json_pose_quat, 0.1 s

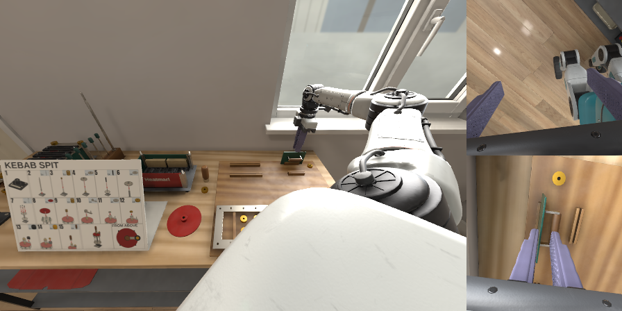R 262 -755 124, 0 0 -100, -61 79 0, 18. L 248 279 365, 0 0 -100, 0 -100 0, 128. Base. Head -52 38. Camera 123 -68 560, 49 -62 -61, -79 -61 0
{"right": {"position": [0.262, -0.755, 0.124], "rotation": [0.001, -0.324, 0.946, 0.002], "gripper": 0.018}, "left": {"position": [0.248, 0.279, 0.365], "rotation": [0.000, 1.000, 0.000, 0.000], "gripper": 0.128}, "base": [0.000, 0.000, 0.000], "head": [-0.909, 0.658]}

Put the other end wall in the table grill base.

{"right": {"position": [0.265, -0.759, 0.101], "rotation": [0.000, -0.325, 0.946, 0.000]}}
